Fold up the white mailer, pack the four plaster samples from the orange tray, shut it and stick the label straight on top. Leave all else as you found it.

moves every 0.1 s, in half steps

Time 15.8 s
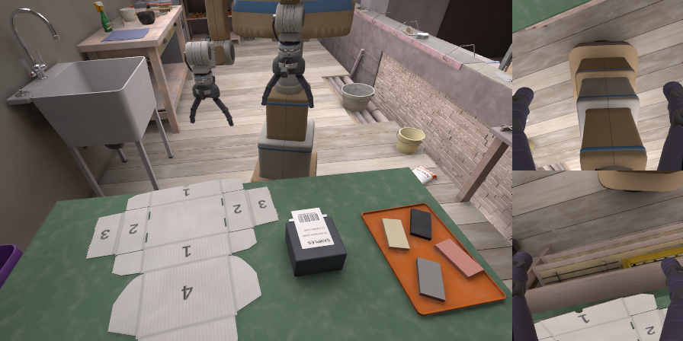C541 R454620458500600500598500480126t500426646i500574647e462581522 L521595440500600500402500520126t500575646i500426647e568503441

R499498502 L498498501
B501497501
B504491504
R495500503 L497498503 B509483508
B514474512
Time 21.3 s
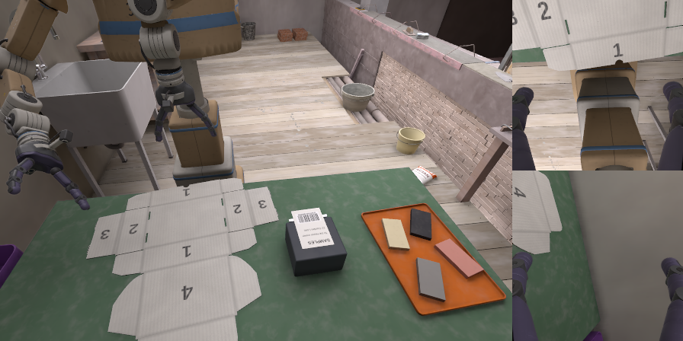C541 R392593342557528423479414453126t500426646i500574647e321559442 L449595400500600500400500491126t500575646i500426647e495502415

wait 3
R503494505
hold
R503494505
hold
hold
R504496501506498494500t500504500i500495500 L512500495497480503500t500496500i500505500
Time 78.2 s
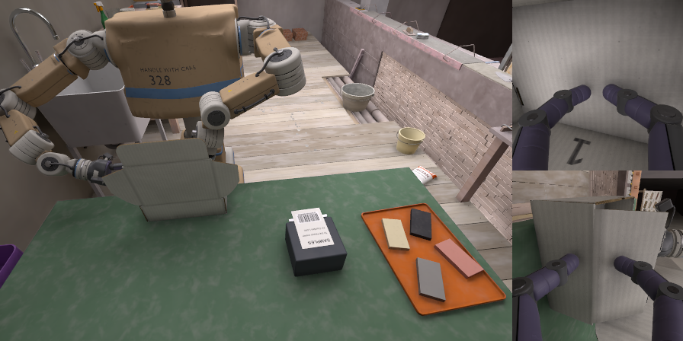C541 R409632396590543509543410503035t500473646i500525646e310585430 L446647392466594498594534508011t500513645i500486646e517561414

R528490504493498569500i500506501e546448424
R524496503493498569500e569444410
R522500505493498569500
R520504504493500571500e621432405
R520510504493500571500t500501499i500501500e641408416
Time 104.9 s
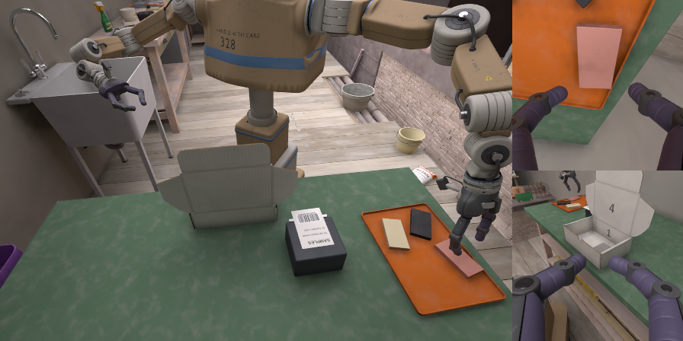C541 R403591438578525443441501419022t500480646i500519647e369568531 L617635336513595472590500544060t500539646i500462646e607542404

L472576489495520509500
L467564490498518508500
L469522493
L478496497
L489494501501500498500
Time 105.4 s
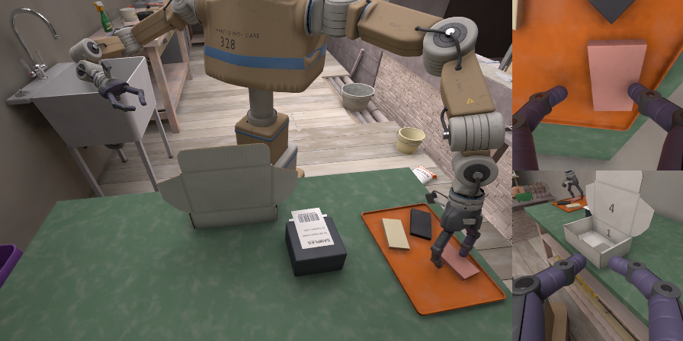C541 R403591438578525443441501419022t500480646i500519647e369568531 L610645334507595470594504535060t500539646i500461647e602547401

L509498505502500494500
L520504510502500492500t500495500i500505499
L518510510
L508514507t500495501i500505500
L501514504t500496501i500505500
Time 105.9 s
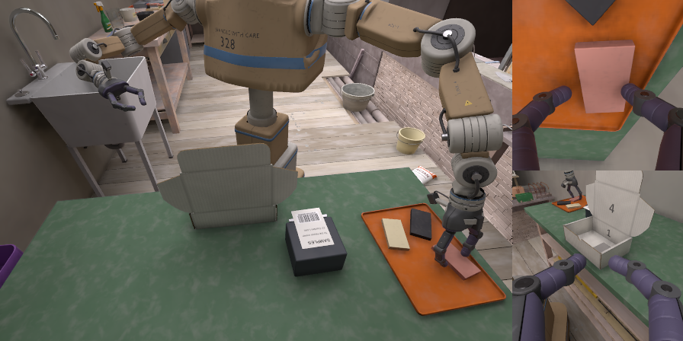C541 R403591438578525443441500419022t500480646i500519647e369568531 L613646335512595471594499535048t500531645i500466646e602548401

L499514504t500497501i500505500
L498516501t500497501i500505500
Lt500497501i500505500
Lt500497501i500505500
L495512503t500497501i500505500
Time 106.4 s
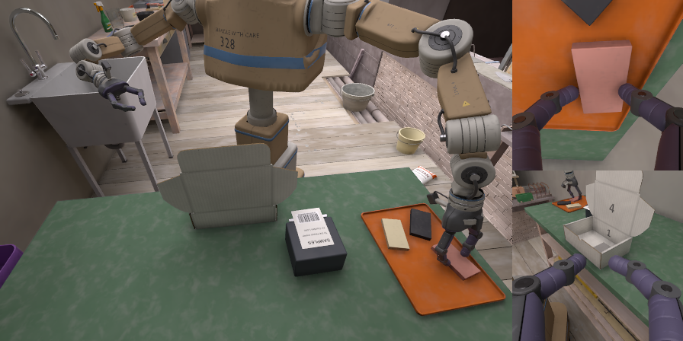C541 R403591438578525443441501419022t500480646i500519647e369568530 L614646335513595471593498536038t500529645i500474646e601548400

L497504503t500497501i500505500
L497490503t500497501i500500501
L498458501t500498500i500505499
L499430502t500495499i500510497
L501440504t500494499i500512497
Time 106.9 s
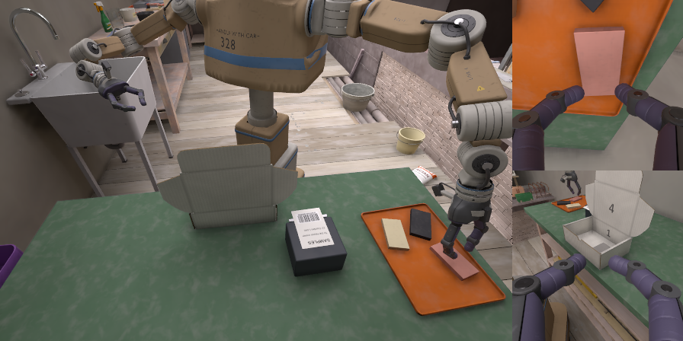C541 R403591438578525443441501419022t500480646i500519647e369568531 L613637334511595471594500535027t500524645i500481645e605544403

Lt500497501i500503501
Lt500497501i500501502
Lt500497501i500501502
Lt500495500i500504500
Lt500495500i500505500
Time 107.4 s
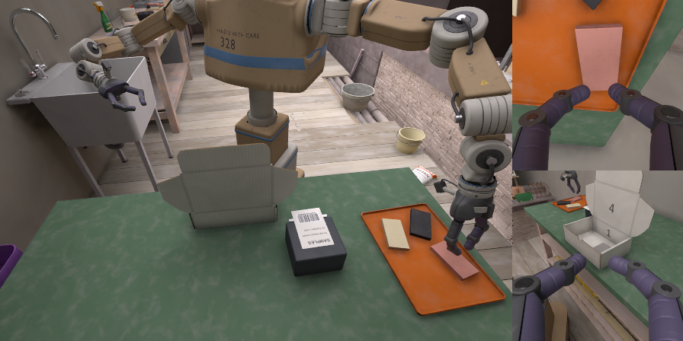C541 R403591438578525443441501419022t500480646i500519647e369568531 L613636335511595471594500535016t500518646i500486647e606543403

L499496502t500495500i500505500
Lt500495500i500505500
Lt500495500i500505500
L499496502t500495500i500505500
Lt500495500i500505500
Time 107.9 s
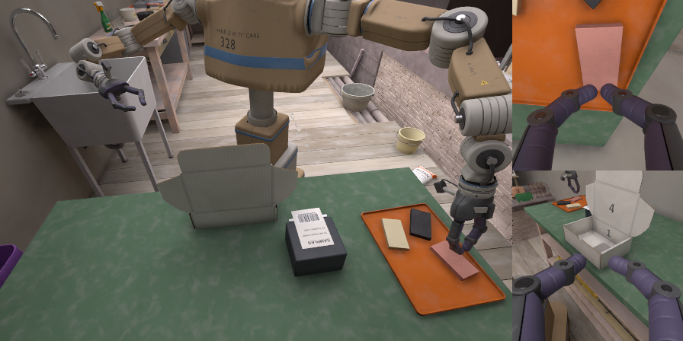C541 R403591438578525443441501419022t500480646i500519647e369568531 L613636334511595471594500535001t500510646i500493647e605543403

Lt500495500i500504500
Lt500512500i500486500
L501500502t500524499i500474499
L501504502t500528499i500470499
L499506504
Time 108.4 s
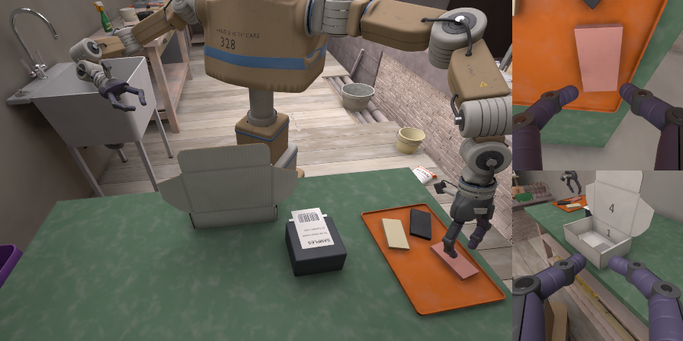C541 R403591438578525443441501419022t500480646i500519647e369568531 L613637334511595471594500535048t500534646i500469647e605543403

L499504504t500508500i500489500
L499504504
L501504502
L499504502
L499504504
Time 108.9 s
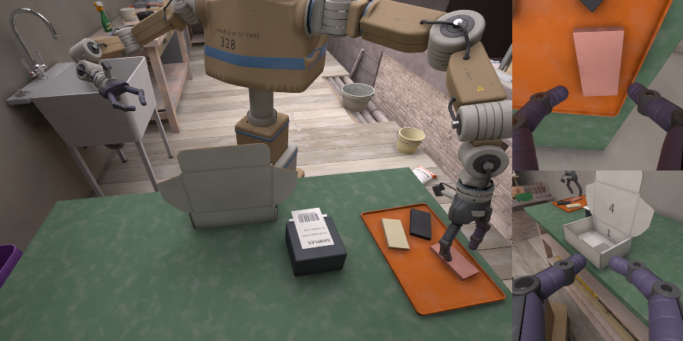C541 R403591438578525443441501419022t500480646i500519647e369568531 L613639334511595471594500535059t500538646i500462647e605544403

L499504504
L501504504
L499504502
L499504502
L499506502
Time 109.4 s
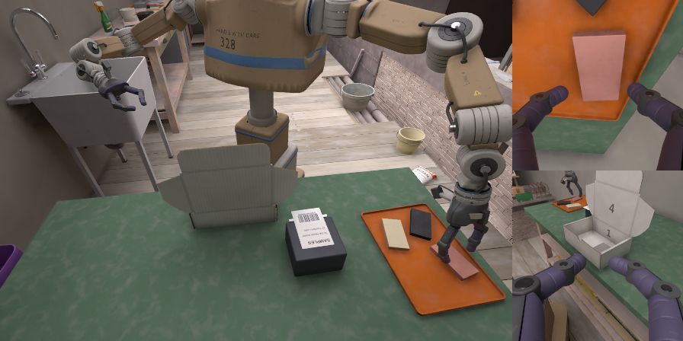C541 R403591438578525443441501419022t500480646i500519647e369568531 L613642335511595471594500535059t500538646i500462647e604545402

L501506504
L501504504
L501504502
L499504502
L499504504
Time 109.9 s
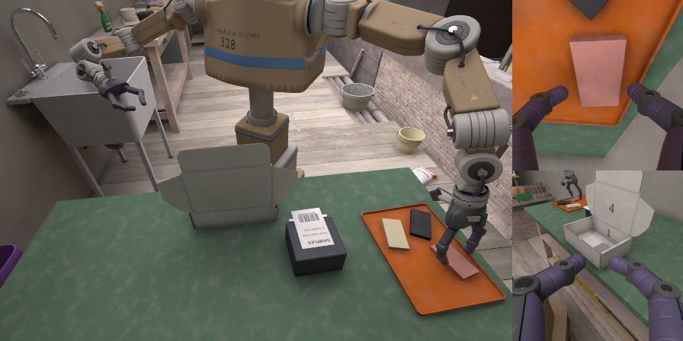C541 R403591438578525443441501419022t500480646i500519647e369568531 L614644335511595471594500535059t500538646i500462647e603547402

L499504504
L499506502
L499508502
L499510504
L501510504
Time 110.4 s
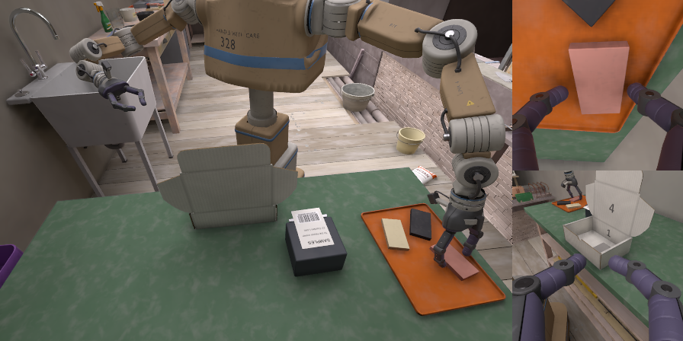C541 R403591438578525443441501419022t500480646i500519647e369568531 L613647335511595472594500535059t500538646i500462647e602548401

L501508502t500495500i500505500
L499504502
L499502504t500495500i500505500
L501504504t500495500i500505500
Lt500495500i500505500
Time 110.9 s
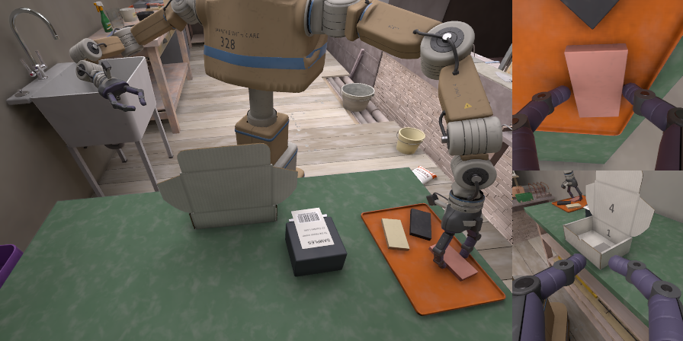C541 R403591438578525443441501419022t500480646i500519647e369568531 L613648335511595471594500535051t500532646i500465647e602549401

L501506504t500495500
Lt500495500i500505500
L501504502t500495500
L501498502t500495500i500501500
L501488504500502500500t500498499i500503499
L501462502t500494498i500510498
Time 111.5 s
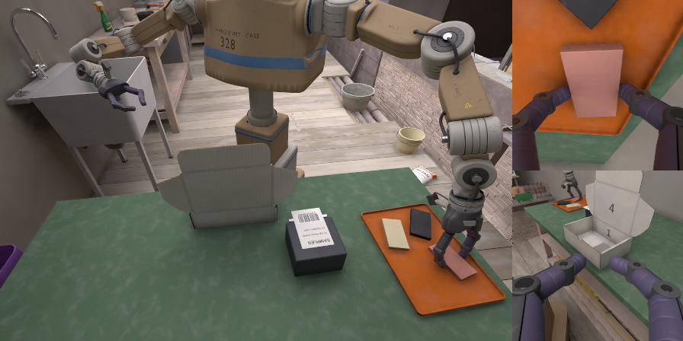C541 R403591438578525443441501419022t500480646i500519647e369569531 L613647335511595471594500535046t500529646i500466647e602549401

L501428502t500491497i500517496
L499428504t500489497i500518496
L498456506t500489497
L497486503t500488497
hold
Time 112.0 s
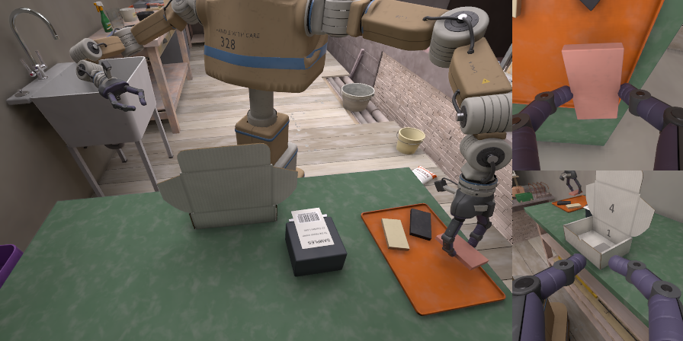C541 R403591438578525443441501419022t500480646i500519647e369568531 L613636335511595471594500534044t500528646i500468646e607543404

L499496502
L496470505
L486424510
L460412528500502500500
L427444553500504500500
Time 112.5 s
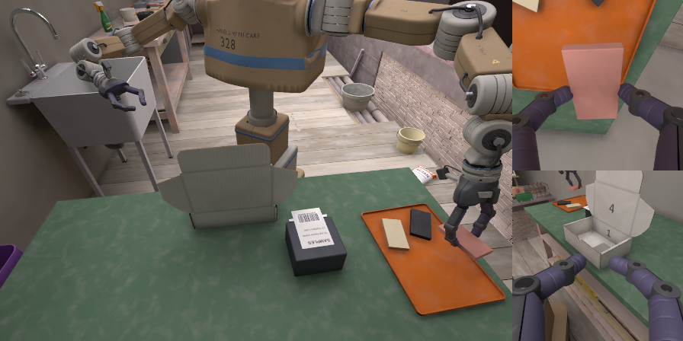C541 R403591438578525443441501419022t500480646i500519647e369568531 L610625337510595471594500534043t500528646i500468646e611540408

L404480569500506500500
L394496574502506501500
L391498575502508501500
L392500573502508501500
Re499500496 L394500574502506501500e475486471
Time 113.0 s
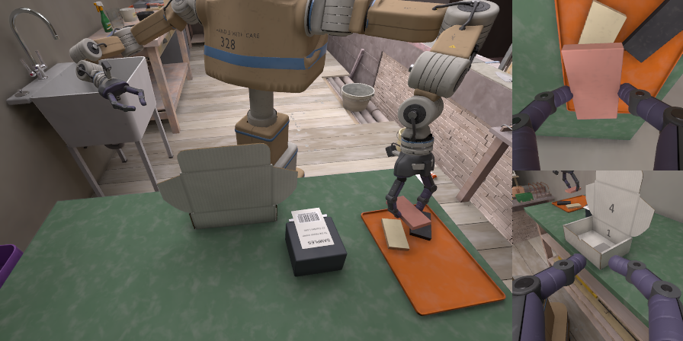C541 R403591438578525443441501419022t500480646i500519647e369568531 L584623355510595470596499528043t500528646i500468646e613540411

L391500575502506501500
L391498575501506502500
L391500577501508502500
L391500577502508501500e407478434
L396500575502506501500e383464433
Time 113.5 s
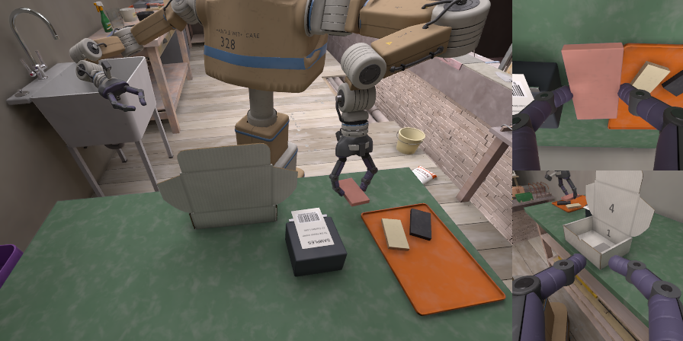C541 R403591438578525443441501419022t500480646i500519647e369569531 L556623373507595469597500522043t500528646i500468646e598536398

L394498572502506501500e360458438
L392498573502506501500e342458449
L390498567504506501500e331460471
L389500554502506501500e340472491
L384498536502508501500e362488506
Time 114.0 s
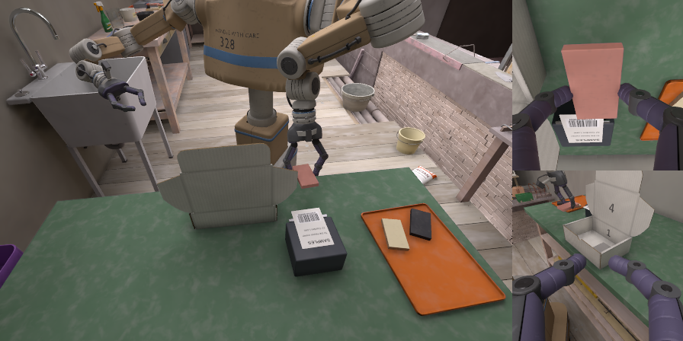C541 R403591438578525443441501419022t500480646i500519647e369568531 L527624389506595469598499517043t500528646i500468646e558526387

L375500520501508502500e378500515
L376500502501506502500
L377498492501508502500
L389516487
L407546488499506502500
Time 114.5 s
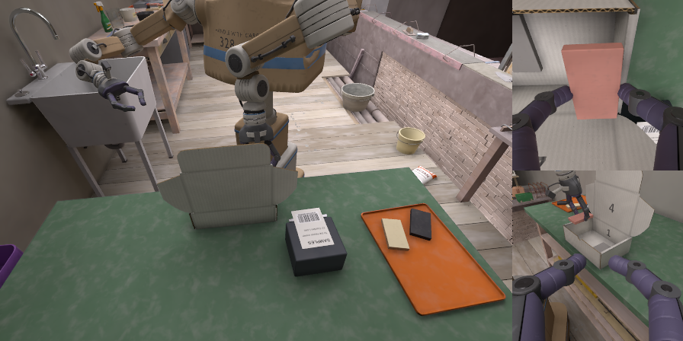C541 R402591438578525443441501419022t500480646i500519647e369568531 L495625390504595470599499511043t500528646i500468646e530528393

L442578491
L475604494
L499600498
L506564500
L506526500
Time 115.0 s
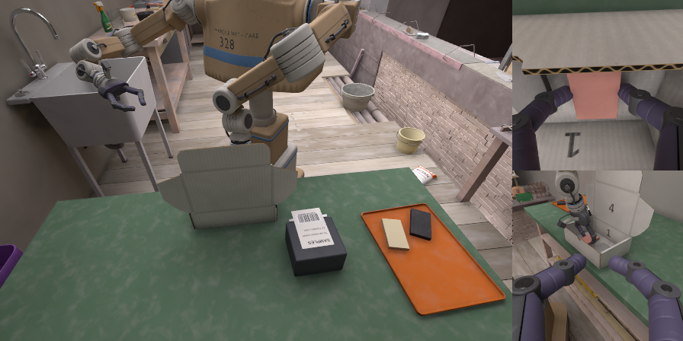C541 R403591438578525443441501419022t500480646i500519647e369569531 L486647389503595470600499510043t500528646i500468646e522545396

L506506502
hold
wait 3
Lt500494499i500509499
L504500499t500499500i500501500
L504498501t500502500i500498500
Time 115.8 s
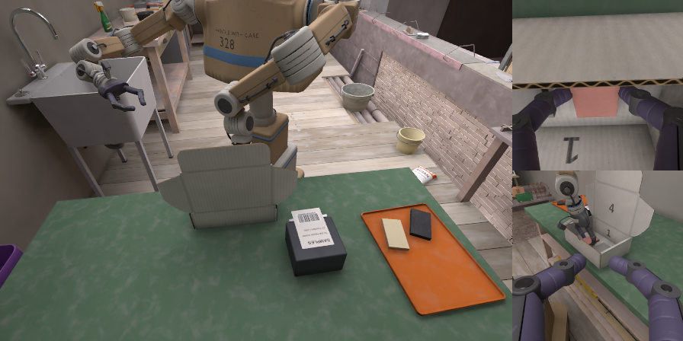C541 R402591438578525443441501419022t500480646i500519647e369569531 L487648389503595469600500510045t500529646i500467646e522546396

L502490501t500504500i500496500
L502466501t500504500i500496500
L504436501t500503500i500498500
L508408500500502500500t500504500i500501500
L522394496502504499500t500506500i500499500e531422488
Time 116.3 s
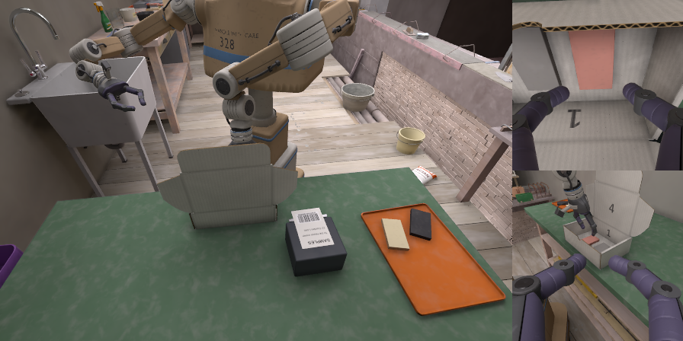C541 R402591438578525443441501419022t500480646i500519647e369569531 L488633389502595469600500509054t500535646i500464646e525538394

L560418487505508497500e565432478
L597452477507512498500e602458468
L621478472509516499500e629478468
L623488473509516497500
L625494474509518497500
